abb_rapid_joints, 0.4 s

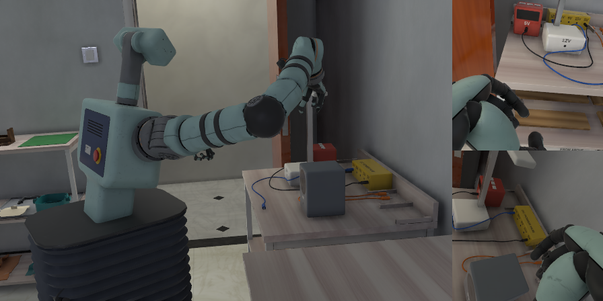R joints 78 98 -34 101 136 -94 57, 507 -334 332, -14 24 -96, 98 14 -11, 37, tips 13 5 95, 12 73 96, 5 37 62. L joints 18 56 -2 117 106 -72 56, 464 219 77, -23 -71 -66, -97 17 15, 12, tips 14 -22 91, 15 -57 91, 5 -37 62. Torso joints 152. Base. Camera -387 -1268 574, 52 81 -26, 83 -55 -6
T_ROB_R: MoveAbsJ [77.6,97.5,-33.9,101.4,136.2,-94.5,57.0], vmax, fine, tool0;
T_ROB_R: g_MoveTo 37.4;
T_ROB_R: Set_thumb [12.5,4.9,95.1];
T_ROB_R: Set_index [12.2,73.3,95.9];
T_ROB_R: Set_middle [4.7,36.5,62.3];
T_ROB_L: MoveAbsJ [18.4,56.4,-2.0,116.5,105.9,-71.9,55.8], vmax, fine, tool0;
T_ROB_L: g_MoveTo 11.9;
T_ROB_L: Set_thumb [14.2,-22.3,90.6];
T_ROB_L: Set_index [14.6,-56.8,91.4];
T_ROB_L: Set_middle [5.3,-36.7,62.4];
Set_torso [152.0];
Set_base [0.0,0.0,0.0];

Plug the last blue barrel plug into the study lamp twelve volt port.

T_ROB_R: MoveAbsJ [77.5,97.6,-33.8,101.5,136.3,-94.4,56.9], vmax, fine, tool0;
T_ROB_R: g_MoveTo 37.6;
T_ROB_R: Set_thumb [12.7,4.9,95.0];
T_ROB_R: Set_index [12.3,73.4,95.9];
T_ROB_R: Set_middle [5.0,36.6,62.7];
T_ROB_L: MoveAbsJ [31.0,46.3,-12.7,107.8,110.5,-74.8,42.5], vmax, fine, tool0;
T_ROB_L: g_MoveTo 12.1;
T_ROB_L: Set_thumb [14.1,-22.3,90.1];
T_ROB_L: Set_index [14.5,-56.2,91.3];
T_ROB_L: Set_middle [5.3,-36.0,62.0];
